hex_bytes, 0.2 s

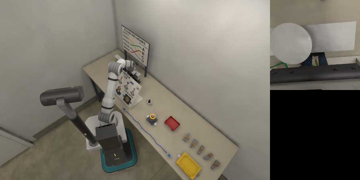R -19 1240 1066, 12 99 12, 66 1 -75, 14. Base. Camera 2195, 1 82 57, 100 -1 0

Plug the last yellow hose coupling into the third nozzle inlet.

7F37FC7FF800800800FF0800800800
